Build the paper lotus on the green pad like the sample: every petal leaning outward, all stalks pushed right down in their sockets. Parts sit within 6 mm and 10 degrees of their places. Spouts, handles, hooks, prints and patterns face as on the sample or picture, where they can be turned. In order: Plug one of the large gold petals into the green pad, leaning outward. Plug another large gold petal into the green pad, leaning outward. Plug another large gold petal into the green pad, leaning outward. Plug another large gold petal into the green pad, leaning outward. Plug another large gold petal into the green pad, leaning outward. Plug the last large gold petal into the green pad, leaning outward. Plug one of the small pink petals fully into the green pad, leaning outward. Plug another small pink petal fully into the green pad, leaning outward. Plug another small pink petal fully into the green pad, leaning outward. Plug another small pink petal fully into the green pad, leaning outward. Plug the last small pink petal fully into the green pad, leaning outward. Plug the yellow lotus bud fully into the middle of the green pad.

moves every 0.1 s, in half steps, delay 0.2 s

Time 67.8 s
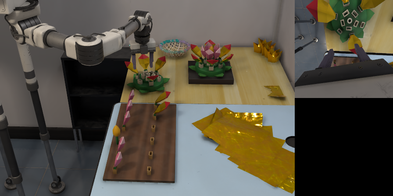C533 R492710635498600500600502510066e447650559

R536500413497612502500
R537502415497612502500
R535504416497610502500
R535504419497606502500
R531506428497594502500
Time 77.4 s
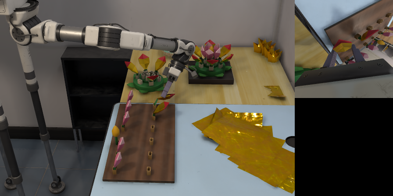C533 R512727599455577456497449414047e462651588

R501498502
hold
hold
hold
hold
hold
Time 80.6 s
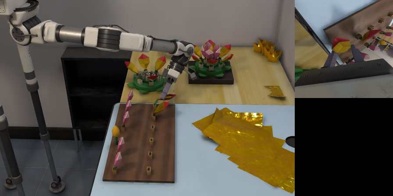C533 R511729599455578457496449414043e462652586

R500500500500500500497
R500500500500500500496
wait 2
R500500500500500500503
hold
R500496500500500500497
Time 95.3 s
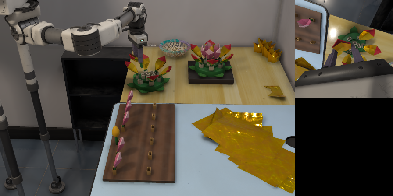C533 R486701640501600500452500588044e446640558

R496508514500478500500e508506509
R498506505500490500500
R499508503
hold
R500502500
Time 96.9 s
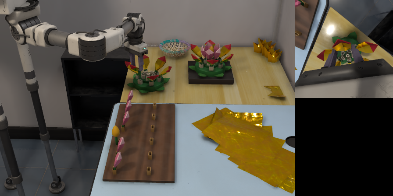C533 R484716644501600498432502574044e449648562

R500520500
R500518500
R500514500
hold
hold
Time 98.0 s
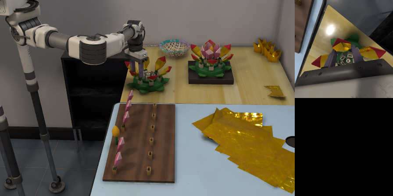C533 R484723644501600498432502574044e450652562

R500510500
R500506500
hold
hold
hold
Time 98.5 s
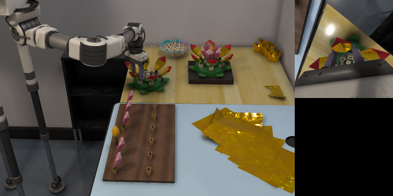C533 R484726644501600498432502574044e450653562

R500504500
hold
R500504500
hold
hold
R500504500
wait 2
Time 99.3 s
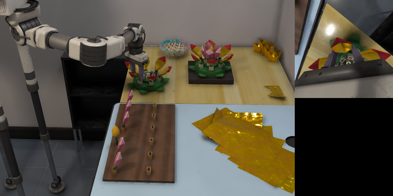C533 R484726644501600498432502574044e450654562

hold
R502504499498500501530
hold
hold
hold
hold
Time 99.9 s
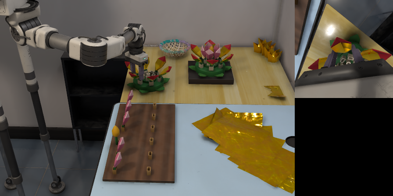C533 R484727644501600498432502574050e450654563

hold
R500498500
R500492500502504499500
R498484501503512501500
R497478499503528501500
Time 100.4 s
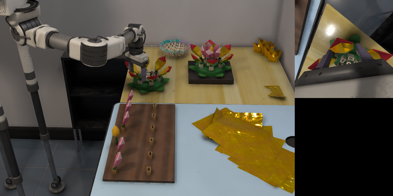C533 R485727644501600498432502574075e450654563

R497476499504546503500e496488493
R495484496503566501500
R494492494503584501500
R491500492500594500500
R491500492500600500500e491504489
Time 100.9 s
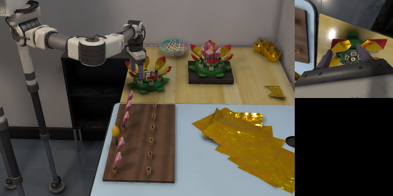C533 R484722643500600500464500593075e449652561

R491500492500600500500e492500491
R491500492500596500500
R492504493500582500500
R494500494500566500500
R497500495500548500500
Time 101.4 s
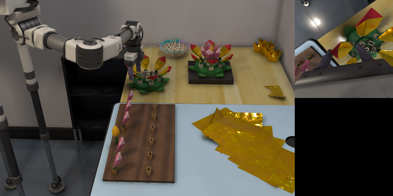C533 R481722641500600500545500589075e447654558

R496500497500534500500
R497500499500522500500
R498500501500514500500e502496503
R500500500
hold
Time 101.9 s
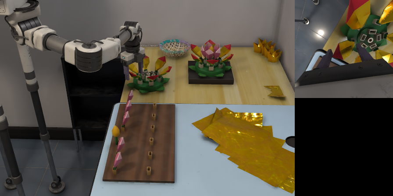C533 R481722640500600500572500569075e446656557

hold
hold
R499500503500498500500
R499500503500498500473
R499502503
hold
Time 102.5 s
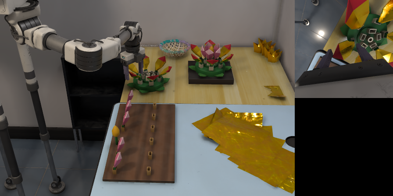C533 R481722640500600500573500568075e446655557

hold
hold
hold
hold
R500506500
R500514500
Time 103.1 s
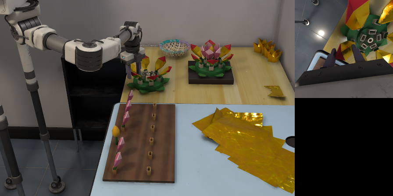C533 R481723641500600500573500569048e446655558

R500522500
R500526500
R499528498
R499532498
R500534500
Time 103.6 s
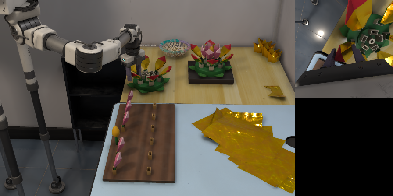C533 R481726641501600501573499569048e446657558

R500534500
R500534500
R500530500497498506518
R500520500
R500508500
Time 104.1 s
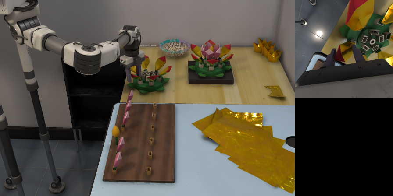C533 R481727641503600502573497569049e445658557

R500492500e508484507
R498472501
R498468501
R500478500
hold
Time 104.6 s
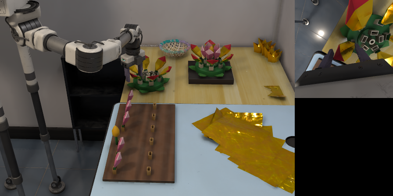C533 R481724641500600500572500569067e446657558

hold
hold
R500488500500500500488
R500474500
R500448500
R498426497500502500500
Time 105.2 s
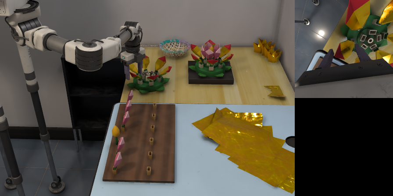C533 R481722641500600500572500569067e446655558

R499402482500510500500e486446487
R496396461500522500500e473442472
R494422421500544500500e446456448
R493458385500564500500e419476426
R490494363498576501500e406496422
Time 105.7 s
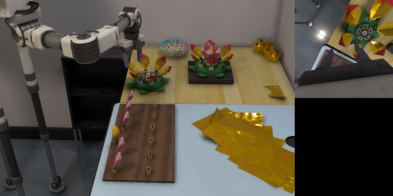C533 R480703637500600500577500564058e443645555

R491498361498578501500e400492428
R489502362498578501500
R489500362497578499500
R489500362496576500500e407498456
R489500362497576502500e409490464
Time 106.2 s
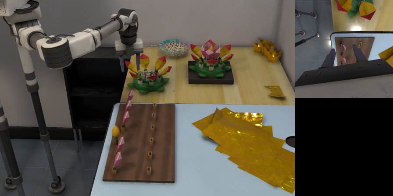C533 R478698606500600499600500508055e420642537

R489502362498576501500e413492471
R491502361498578501500e424496479
R489504362498578501500e431498484
R490506363498576501500e440500488
R490510363498576501500e449498492
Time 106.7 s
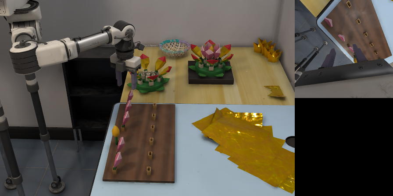C533 R476698571499600498583500444055e398641528

R490514363498576501500
R489520366499576503500
R489528371499572503500e482514496
R490536389498562501500e492512498
R492542413498548501500
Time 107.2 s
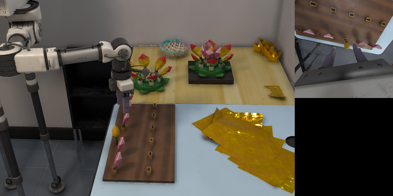C533 R473701537496600500531501405055e386642526

R495542443498532501500
R498538469498518501500
R501528486497508499500
R500520496
hold
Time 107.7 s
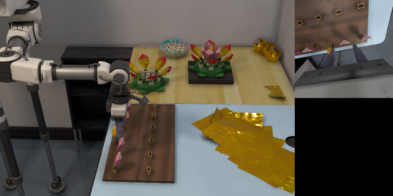C533 R472710518494600501493500400055e385647525

hold
hold
R503506501
R503514501500498500500
R503528501
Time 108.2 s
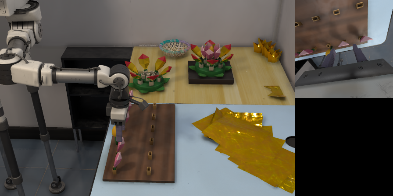C533 R471713517495600500492500400055e385648525

R501536502500498500500
R501536502
R500528500500498500486e500508500
R500518500
R500512500
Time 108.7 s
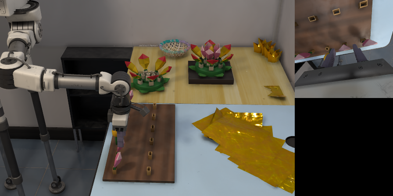C533 R472720517495600500493500400055e386652525

hold
hold
hold
R500500500500502500496
hold
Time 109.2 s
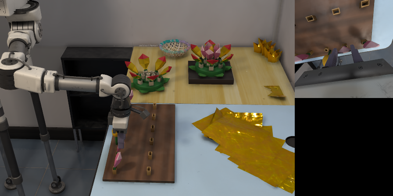C533 R472722517495600500494500400041e386653525

R500500500500500500496
hold
hold
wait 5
R500490500
R500474500
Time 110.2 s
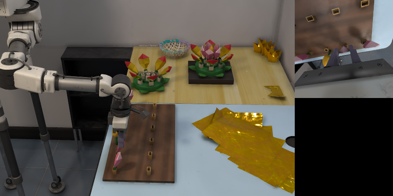C533 R472722517495600500493500400034e386653525

R501448502
R502426508e498462501
R507406528502494499500e499448503
R513398555502490499500e505448504
R520410585500484500500e517456506
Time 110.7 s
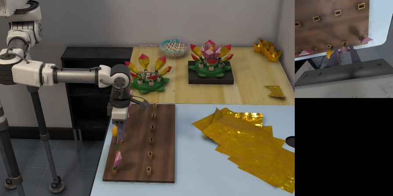C533 R472711518495600500494500400034e385648525

R525436610500480500500e527464508
R529464626500478500500e537476509
R528482631502476499500e544486509
R530494635502476499500e555492513
R530498635502476499500e563496515
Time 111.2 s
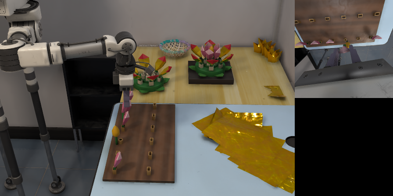C533 R478694543496600499509499400034e390638527

R530500635502476499500e571496520
R530500635501476497500
R530502635501476497500
R531500636502476499500e588498538
R533500635502476499500e589496544
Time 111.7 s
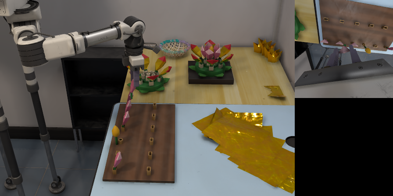C533 R485693576497600499530500405034e406636531

R530500635502476499500e592494554
R530502635502476499500e591500559
R530500635502476499500e591500568
R530500635501476497500e589502576
R530500635501476497500e587504584
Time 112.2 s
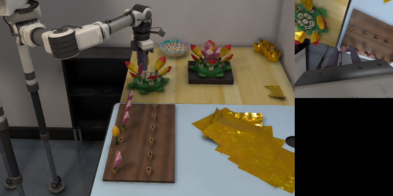C533 R492694610498600499549500413034e429636543

R530502635502474499500e581502590
R529504633502476499500e575502596
R528504627502478499500e566506596
R525504617501478497500e555506593
R521506594501482497500e541508578
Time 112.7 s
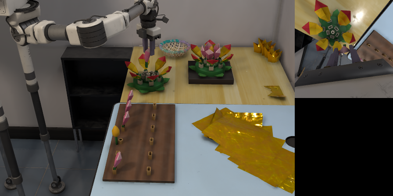C533 R499694643499600499566500425034e450636565

R515506572502486499500e529508559
R511506544502492499500e517504539
R506508527
R504508511
R500506504
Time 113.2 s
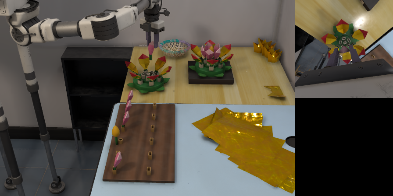C533 R503696662500600500575500434034e460638583

R500506500
hold
hold
hold
R500506500499498498500
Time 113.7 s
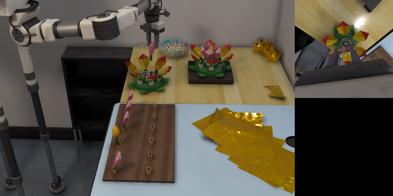C533 R504697663500600500575500434034e460639584

R500514500501498497500
R500532500501498497500
R500544500
R501550502
R501546502
R500536500e502510503
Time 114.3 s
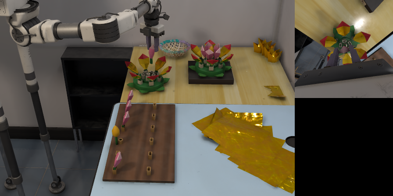C533 R504702663502600500576499435034e460641583

R500528500e502504503
R500522500e502506503
R500522500e501514497
R499518498
R500510500
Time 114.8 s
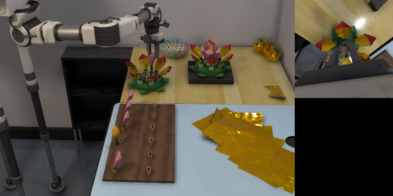C533 R504711663502600500576499435034e461645584

hold
R500502500
hold
hold
R500500500500500500511
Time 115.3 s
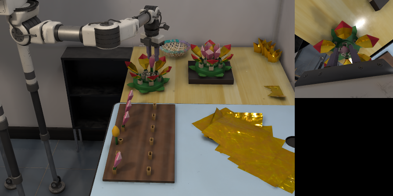C533 R504714663502600500576499435034e461647584

hold
hold
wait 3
R500498500
R500492500
R500480500
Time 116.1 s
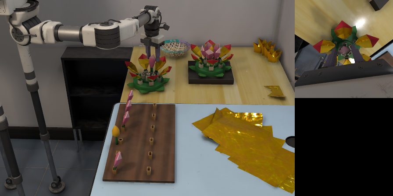C533 R504714663502600500576499435045e461647584

R500470500
R501466502
R502470503499500503500
R503478505
R503486505
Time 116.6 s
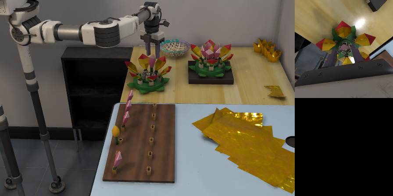C533 R504709663502600500576499435045e461645583

hold
R500498500
hold
R500500500500500500460
R500500500500500500460
R500500500500500500460
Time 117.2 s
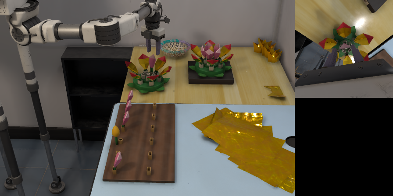C533 R504705664500600500576500435045e461644585

hold
R500500500500500500460
R500500500500500500471
hold
hold
R500504500
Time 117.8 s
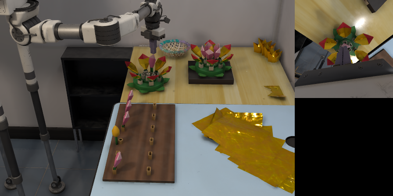C533 R504705664500600500576500435000e461644585

R500510500
R500516500e500504500
R500522500e500506500
R500524500e501508502
R500526500e502510503
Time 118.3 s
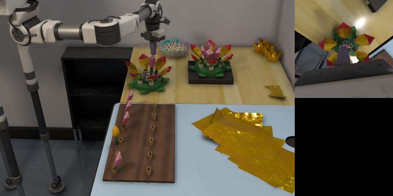C533 R504707664500600500576500435000e461644585

R500524500
R499518498
R499518498
hold
hold
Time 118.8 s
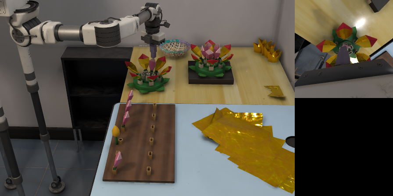C533 R504711664501600500576499435000e461646585

hold
hold
R500496500
R500488500
R500478500
R500474500
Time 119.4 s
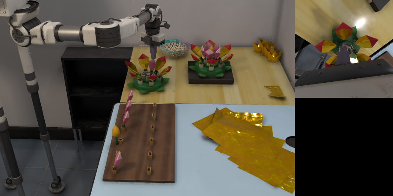C533 R504712664501600500576500435000e461646585

R500478500
R500486500
hold
hold
hold
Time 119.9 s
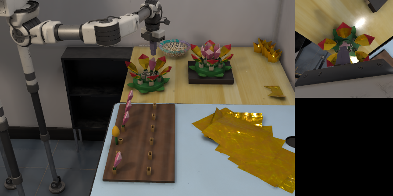C533 R504707664500600500576500435000e461644585

R499490498500500500540
R498482492500504500540
R489478467498514501540e487480473
R477484439499524503540e477484447
R465490409499536503537e461484419
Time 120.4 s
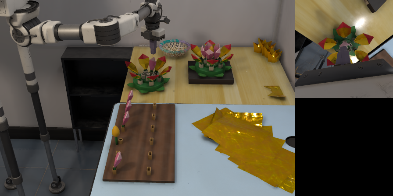C533 R504705664501600500575500434003e461643584

R457494391499544503500e448488403
R453498380499550503500e436490398
R451498376499552503500e428492401
R452500373497552504500e418488404
R452504373497550504500e413492411
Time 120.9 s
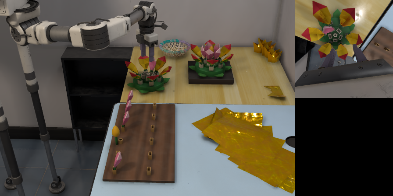C533 R496703642499600499551500414055e450640565

R452510378500550504500e407498417
R453516384500548504500e408502426
R460526401499542503500e419506442
R469532421499532503500e438514459
R480536447499522503500e461514476
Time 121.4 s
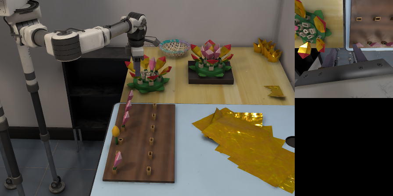C533 R484704611496600500510501400055e428638542

R490532469498512501500
R495526487
R500516496500502500500
R499508498
hold
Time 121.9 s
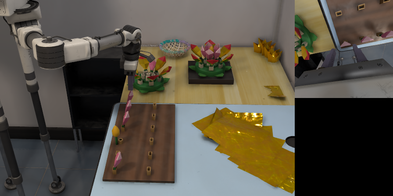C533 R479712599495600500492500400055e418641536

R500500500
hold
hold
R499506498501498502500
R497514495
R497528495499498503500
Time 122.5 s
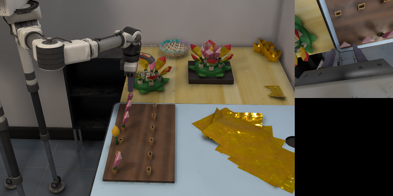C533 R479713599495600501492500400055e418642536

R498534497
R499534498
R499528498500500500486
R500518500
R500512500
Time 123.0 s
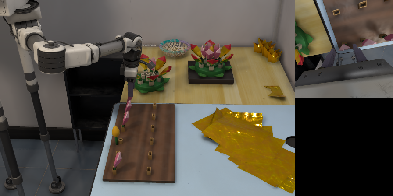C533 R478719598493600500493500400055e419646535

R500506500
hold
hold
R500500500500500500496
hold
